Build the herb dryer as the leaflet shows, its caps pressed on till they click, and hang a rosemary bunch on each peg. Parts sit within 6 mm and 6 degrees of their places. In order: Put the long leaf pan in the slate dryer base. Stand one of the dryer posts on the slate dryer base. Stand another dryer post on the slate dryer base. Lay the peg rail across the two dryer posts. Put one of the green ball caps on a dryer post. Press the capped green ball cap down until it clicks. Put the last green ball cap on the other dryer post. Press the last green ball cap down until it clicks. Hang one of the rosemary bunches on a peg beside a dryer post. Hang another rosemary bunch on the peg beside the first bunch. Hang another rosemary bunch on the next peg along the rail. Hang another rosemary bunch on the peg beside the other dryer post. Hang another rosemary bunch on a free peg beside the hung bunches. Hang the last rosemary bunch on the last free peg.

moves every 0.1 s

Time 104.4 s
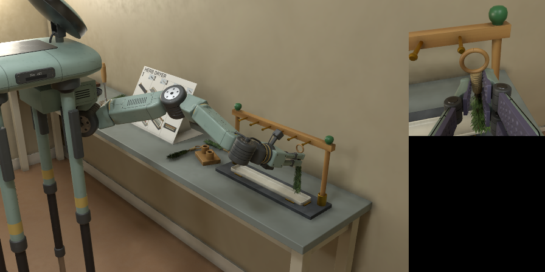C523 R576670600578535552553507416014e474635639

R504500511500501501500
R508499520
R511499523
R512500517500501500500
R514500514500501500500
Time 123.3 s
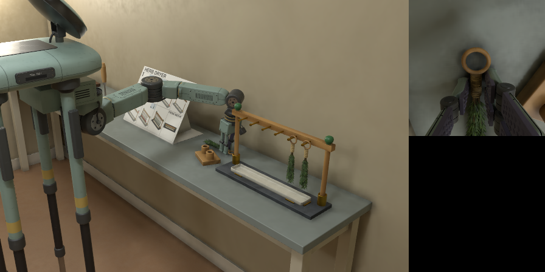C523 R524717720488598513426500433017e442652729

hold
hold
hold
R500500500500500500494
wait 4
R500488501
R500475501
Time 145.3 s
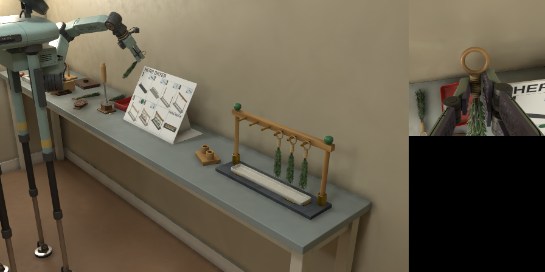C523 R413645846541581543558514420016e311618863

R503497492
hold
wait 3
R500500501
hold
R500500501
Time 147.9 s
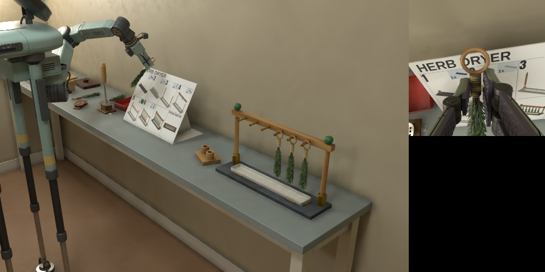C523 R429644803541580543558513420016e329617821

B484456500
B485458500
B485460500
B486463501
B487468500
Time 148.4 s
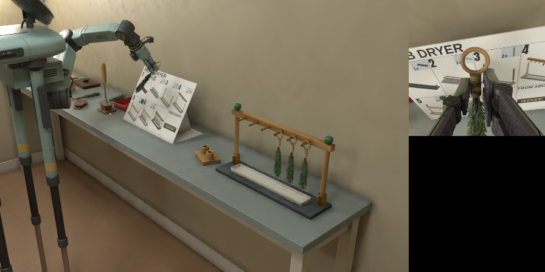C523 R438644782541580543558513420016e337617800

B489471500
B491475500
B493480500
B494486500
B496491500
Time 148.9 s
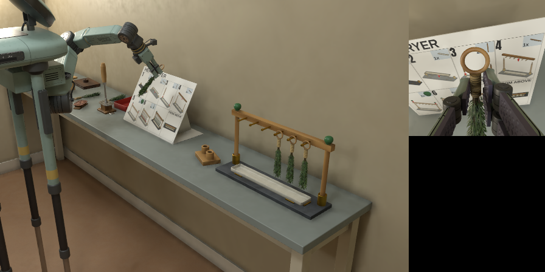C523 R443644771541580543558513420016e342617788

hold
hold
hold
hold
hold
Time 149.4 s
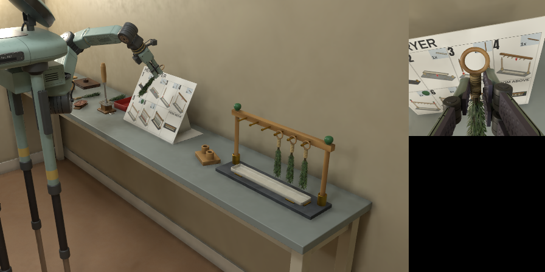C523 R443644770541580543558513420016e342617788

R512503485501500498500e522508504
R524507470502501496500e539506502
R535512456503501495500e554501497
R538513451504502494500e561502492
R539513448504502493500e561498485
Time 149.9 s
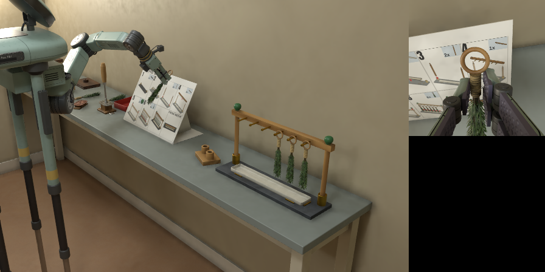C523 R453647757546577545558513420016e362618787

R540513447504502493500e560495478
R539512446504501493500e564503475
R539513445504501492500e564506471
R538515445504501491500e559501464
R538514446505501491500e553496458
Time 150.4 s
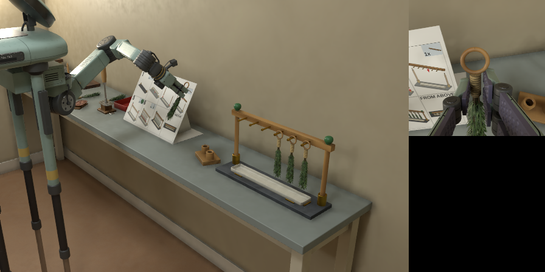C523 R476655727556565551559512420016e394618773

R536513446505501491500
R536513445505501491500
R535513445505501491500
R536513445505500491500
R537513445505500490500
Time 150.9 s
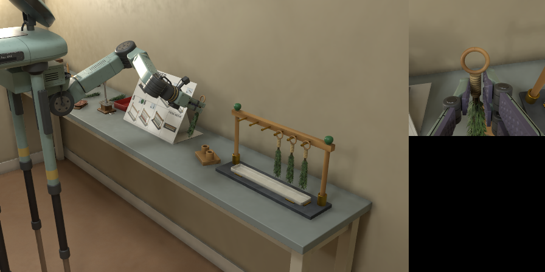C523 R494662699565551556560511421016e418620746

R538513447505500489500
R540513447505500489500
R541511449506500488500e521518435
R543510450506500488500e516520433
R544509453506500487500
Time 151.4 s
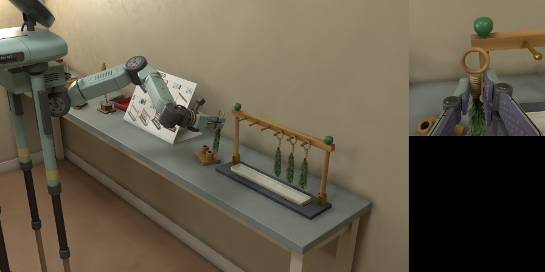C523 R513667675572533561563507423016e432629713

R540508461505500489500
R533506469505500491500
R520502483
R507501495501501498500
hold
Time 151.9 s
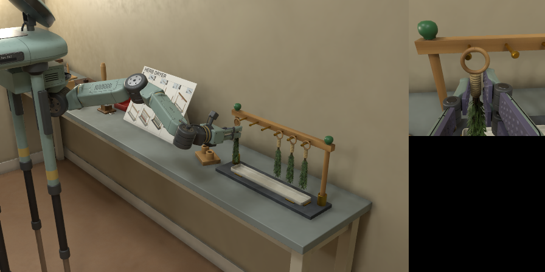C523 R528670658575517564564503424016e433639693

R501500503
R502500502
R503500508500500499500
R506501515
R509501517
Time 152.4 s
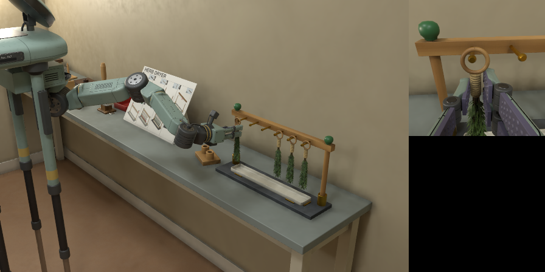C523 R529670662575517563564503423016e434639695

R512500514
R513500512
R512501511
R508504508
R504506504
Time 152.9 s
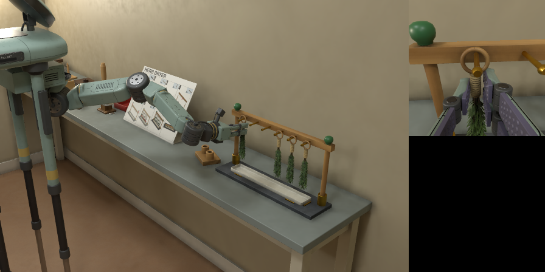C523 R535671667575517564564503423016e434640698

R502505501
hold
hold
hold
hold
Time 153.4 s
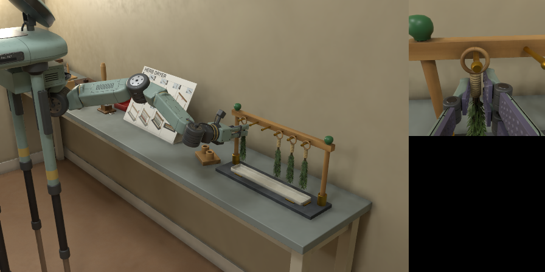C523 R536672668575517564564503423016e435641698

hold
R500500501500500499514
hold
R500500500
hold
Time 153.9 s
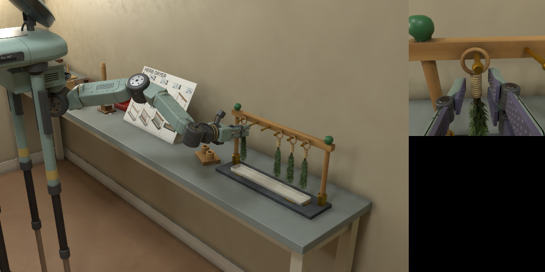C523 R536672668576516564564502423030e435641698

hold
hold
R494500496
R484500487
R477500481500500501500
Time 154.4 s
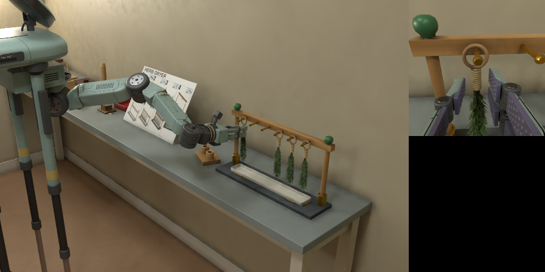C523 R531672665576516563564502423030e434641698

R476500481499499501500
R475501492496499500500
R473502508492499500500
R470501529486498500500
R464502544480497500500
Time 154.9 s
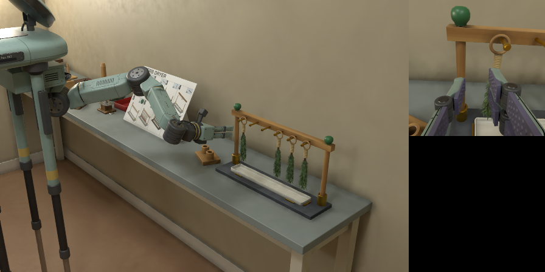C523 R517673668575526561565491425030e434636706

R459503554476496500500e489484576
R458503558475495500500
R458502558476493500500
R458503559476492500500
R459504558477491501500
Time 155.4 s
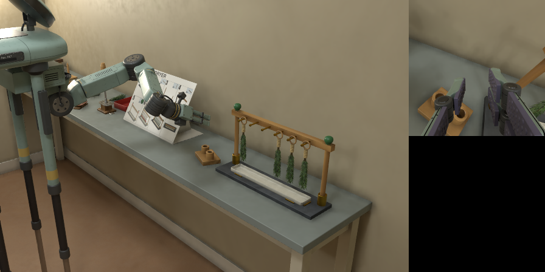C523 R497674693571547553570463439030e424632745

R459504559477490501500
R458503559478489501500
R457503559478488501500
R457503558479487501500
R456504559480486501500e439524550
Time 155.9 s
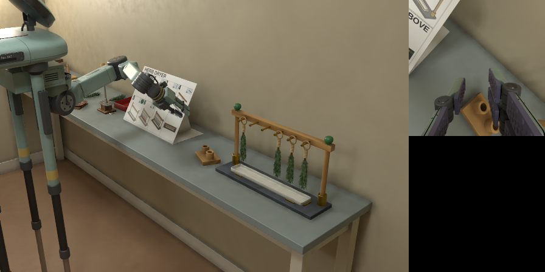C523 R473676725561568541579445474030e399641778

R456504557482485501500e433510542
R454503556483484501500e428505535
R453503554484483501500e428512529
R452504553485482500500
R452504552487481500500
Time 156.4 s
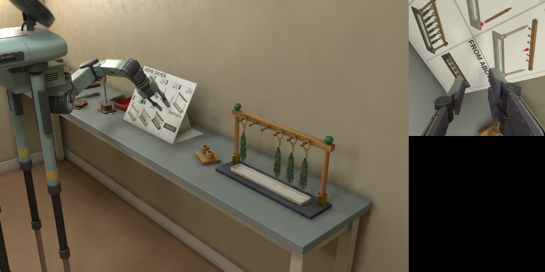C523 R449677753550579536581442514030e363649796

R451504551488480500500
R449504551489480499500e426511501
R447505550490479499500e423504495
R446505548491479498500e428510489
R446505547492478498500
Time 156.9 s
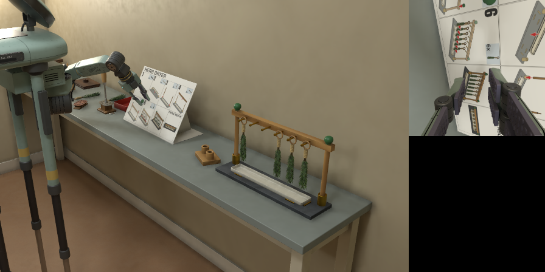C523 R425679776540584537569446548030e326657795

R445506546493478498500
R444506545493478498500
R444506543494478497500
R442507544495477496500
R442507543495478496500
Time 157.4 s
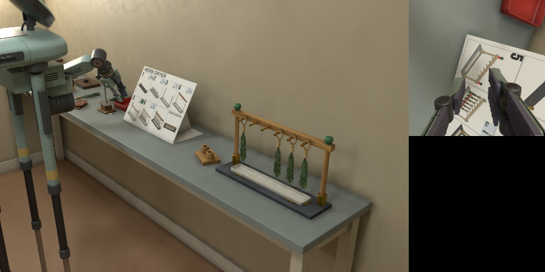C523 R393683800530586541538450578030e296669782

R443507543495478496500
R444508543495478496500
R444509544495478495500
R445509545495479495500
R447509545495479495500
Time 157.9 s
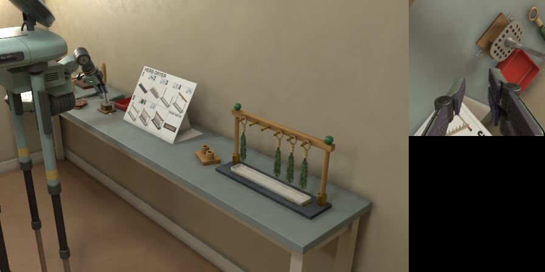C523 R364687823522588542501457590030e280678766

R447510547495478494500
R449511548495479494500
R450511549494479494500
R451511550494479493500
R454511551494480493500
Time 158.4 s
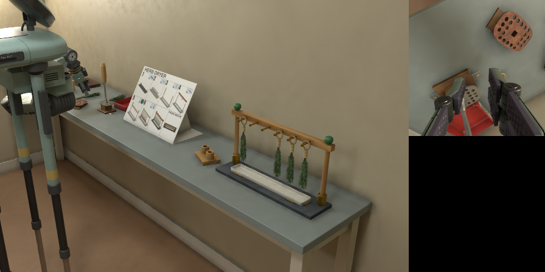C523 R339692845518590539466468589030e278682761

R455511552493480493500
R458511552493481494500
R462510549494482494500
R473508537496487496500
R488503519
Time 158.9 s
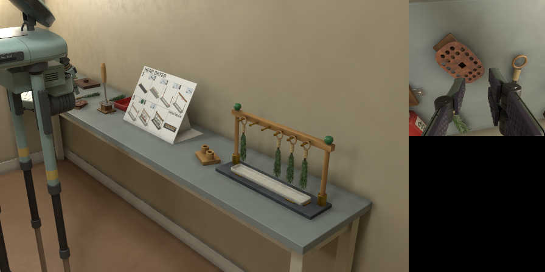C523 R318698870517593533437485576030e283677769

R499499505500498500500
hold
hold
B500503500
B499510500
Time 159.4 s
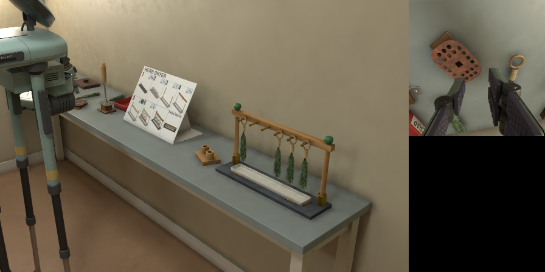C523 R318698870517593533436485575030e284676770

B497519500
B496528501
B495534501
R500501501 B495536501
B495534500
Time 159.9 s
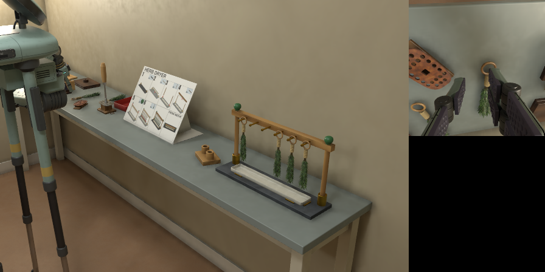C523 R305698880517593533436485575030e272676779

B496527500
B497519500
hold
hold
hold
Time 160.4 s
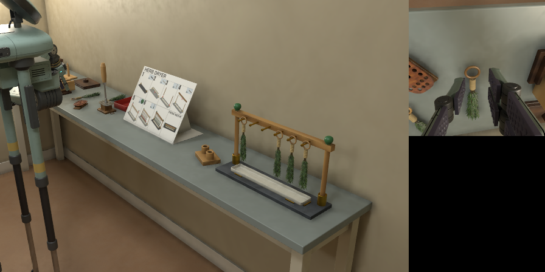C523 R300698884517593533436485575030e266676785

R510507508 B500501500
R520515516
R526522520
R526523520501501501500
R520523517
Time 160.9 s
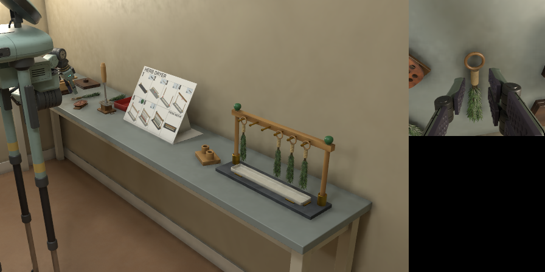C523 R310707893517593533437484576030e273678790

R514522514
R508521510
R506518507
R503510504
R501504502
